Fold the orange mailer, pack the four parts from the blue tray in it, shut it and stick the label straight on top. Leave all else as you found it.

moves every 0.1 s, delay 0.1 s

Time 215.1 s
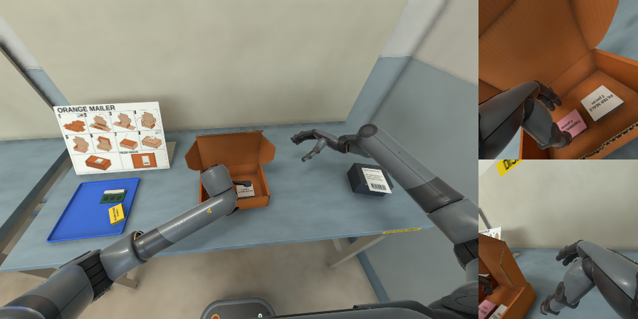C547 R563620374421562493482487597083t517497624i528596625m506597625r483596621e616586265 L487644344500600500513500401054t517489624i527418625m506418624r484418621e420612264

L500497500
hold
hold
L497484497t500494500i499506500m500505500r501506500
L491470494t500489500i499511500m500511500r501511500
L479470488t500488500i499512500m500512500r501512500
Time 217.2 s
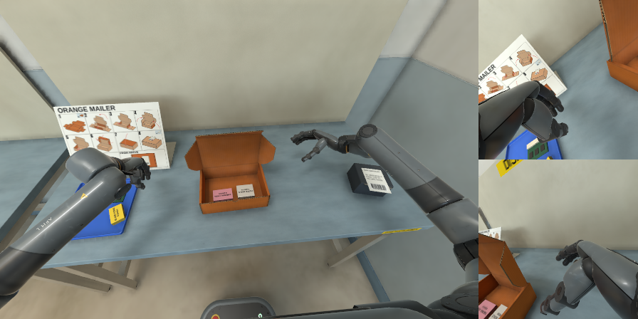C547 R563620374421562493482487597083t517497624i528596625m506597625r483596621e616586265 L411629340501600496509496401024t517473624i525434625m506433625r486433621e384591232

L450500511
L450500512
L450502511
L452506510500501500500
L463515507
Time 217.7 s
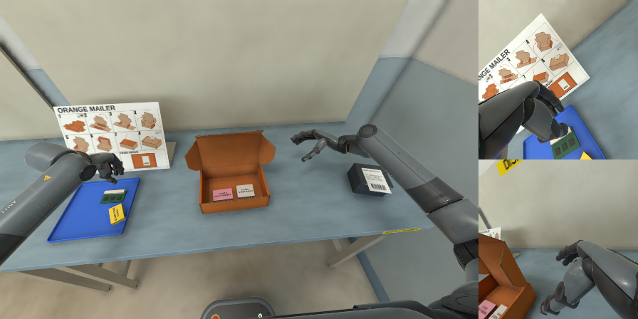C547 R563620374421562493482487597083t517497624i528596625m506597625r483596621e616586265 L386630345501600495509495400024t517473624i525434625m506433625r486433621e382587234

L476524505500500501500
L489529502
L497528501
L501518499
L501505500500500500500
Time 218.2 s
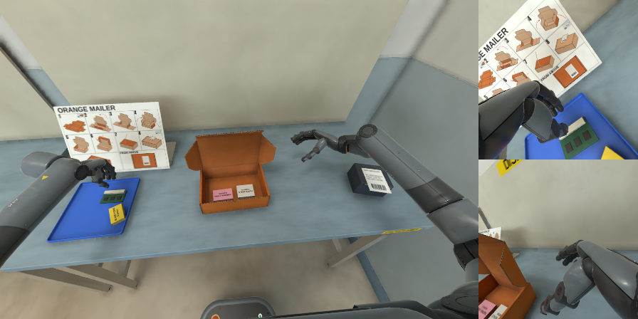C547 R563620373422562493482488597083t517497624i528596625m506597625r483596621e616586265 L375643348500600495508495400024t517473624i525434625m506433625r486433621e383589237

hold
hold
L500508499
L501516498
L502520498500499500500
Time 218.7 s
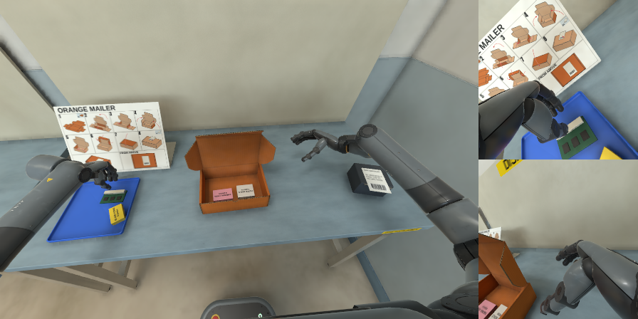C547 R563620374422562493482487597083t517497624i528596625m506597625r483596621e616586265 L375645348500600495508495400024t517473624i525434625m506433625r486433621e384590237

L501519498
L500517498
L500514499
L500512500
L500510500
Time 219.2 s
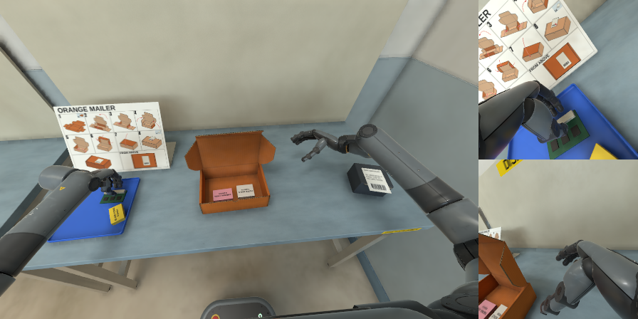C547 R563620374422562493482487597083t517497624i528596625m506597625r483596621e616586265 L375655347501600494509494401024t517473624i525434625m506433625r486433621e386594237

L500506500
L500506499t500499500
hold
Lt501499500
Lt501496500i500503500m500504500r500503500
Lt500494500i499505500m500506500r500506500
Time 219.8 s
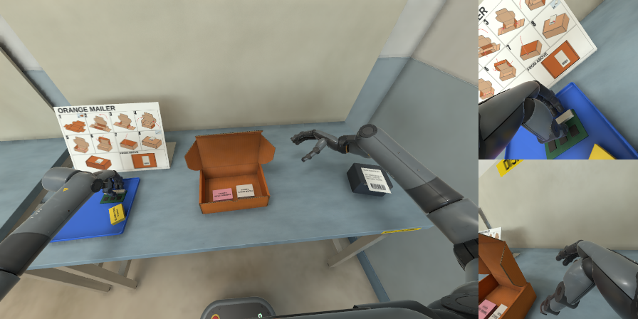C547 R563620374421561493482487597083t517497624i528596625m506597625r483596621e616587265 L375656347500600495509495401024t516474624i525434625m506433625r486433621e387595238

Li499506500m500506500
Lt500493500i499506500m500506500r501506500
Lt501492500i499506500m500506500r501506500
Lt501491499i500501499m500501499r501506500
Lt501489499i500500499r501506500
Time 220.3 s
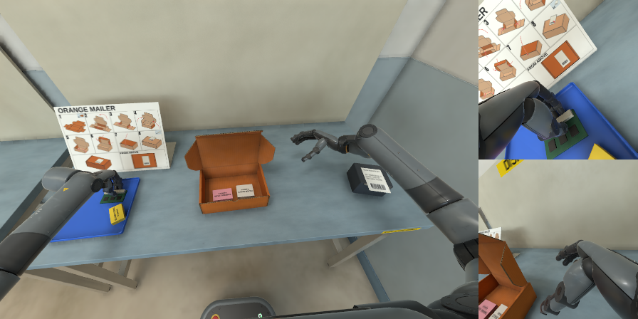C547 R563620374421561493482487597083t517497624i528596625m506597625r483596621e615587266 L375656347500600495509495401013t516470625i525441625m506441626r486442621e386595238

Lt501493498i500503499m500503499r500501499
Lt501490497i499506499m500505499r500503499
Lt501488496i499507499
Lr500502499
Lr500502499
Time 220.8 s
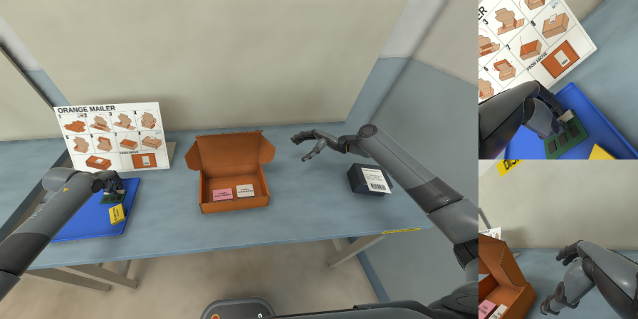C547 R563620374421562493482487597083t517497624i528596625m506597625r483596621e616586265 L375657347500600495508495400010t516469624i524443625m506443625r487444621e387595238

hold
hold
L500494499
L500483499
L500470500
L501462499
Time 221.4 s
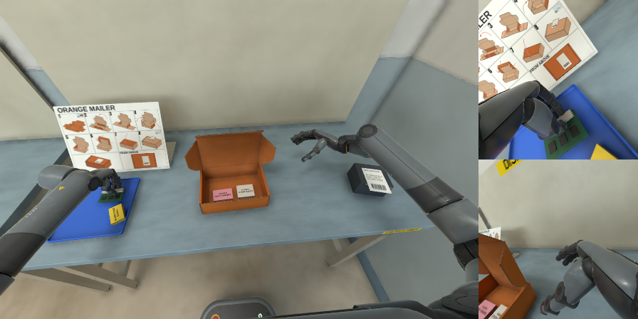C547 R563620373422562493482488598083t517497624i528596625m506597625r483596621e616586265 L375652346501600495509495401010t516468624i524442625m506442625r487444621e386593237

L507461498
L514465497
L528474495
L543483492
L551490490500499500500i499506497m500504498r500501500
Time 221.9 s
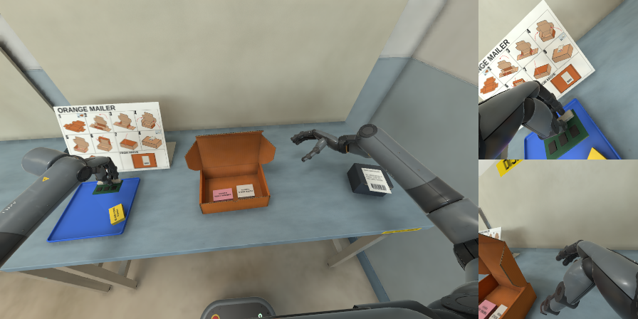C547 R563620374422562493482488597083t517497624i528596625m506597625r483596621e616586265 L387634344500600495509495401010t516468624i524442625m506442625r487444621e383588233

L553494489e503506496
L553496489
L553497489
L554497489
L554497489
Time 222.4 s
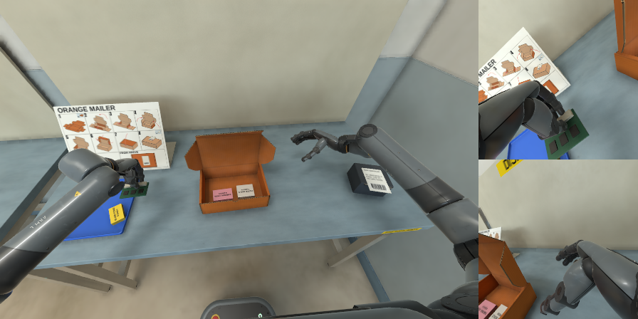C547 R563620374422562493482488597083t517497624i528596625m506597625r483596621e616586265 L414631339500600495510495401010t516468624i524442624m506443625r487444621e385592232

L554497489499499500500
L553497489
L553496489
L553497490
L554497492
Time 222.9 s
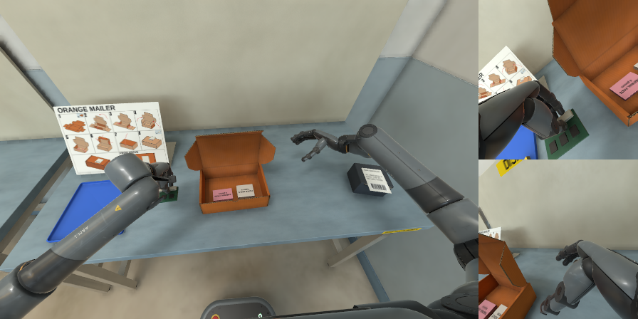C547 R563620374422562493482488597083t517497624i528596625m506597625r483596621e616586265 L443629333500600495511495401010t516468624i524442624m506443625r487444621e391600239

L554497494500500499500
L554498501e527512533
L553499509e531510539
L552500516500500500500e536508540
L551501519e539504537
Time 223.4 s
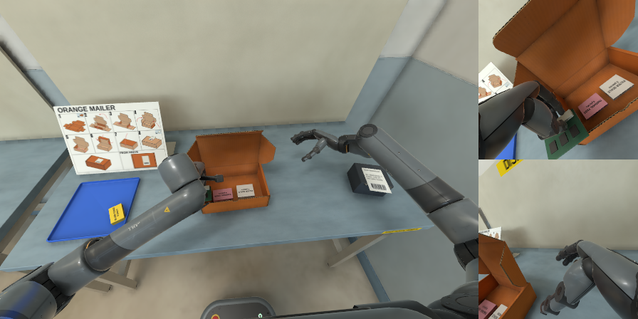C547 R563620374422562493482488597083t517497624i528596625m506597625r483596621e616586265 L475628335500600494511494401010t516468624i524442624m506443625r487444621e410608261

L551500520e540500535
L550500520500499499500e541498532
L550500520e541495529
L549500519e541492526
L543501517e536492521
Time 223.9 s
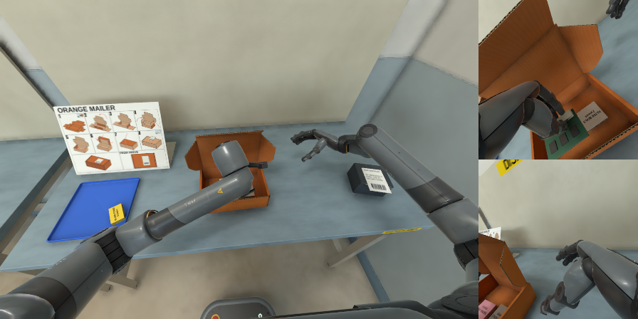C547 R563620374422562493482487597083t517497624i528596625m506597625r483596621e616586265 L500629345501600494512494401010t516468624i524442624m506443625r487444621e428607275

L534501514
L519500508
hold
hold
hold
